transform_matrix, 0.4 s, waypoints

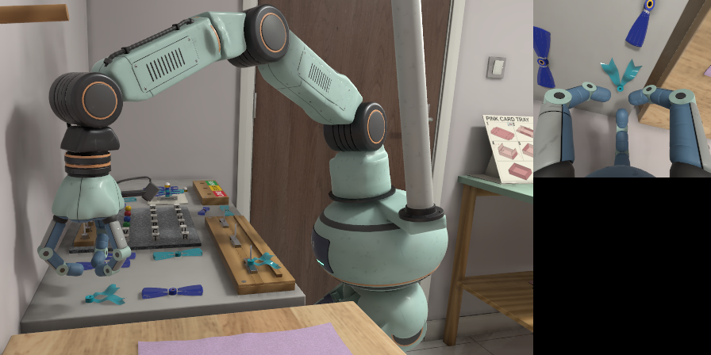R 489 398 45, 0 1 -100, 7 100 1, 26, tips 0 -26 133, 16 9 130, -16 9 130. Base. Camera 333 1022 314, -15 -97 -19, -99 14 4
matrix: -0.997 0.074 0.003 0.489 0.074 0.997 0.005 0.398 -0.002 0.005 -1.000 0.045; gripper: 0.026; thumb: 0.000 -0.026 0.133; index: 0.016 0.009 0.130; middle: -0.016 0.009 0.130
base: 0.000 0.000 0.000

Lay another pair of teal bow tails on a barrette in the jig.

matrix: -0.997 0.074 0.004 0.496 0.074 0.997 0.006 0.399 -0.003 0.006 -1.000 0.033; gripper: 0.030; thumb: 0.000 -0.023 0.133; index: 0.020 0.011 0.133; middle: -0.020 0.012 0.132
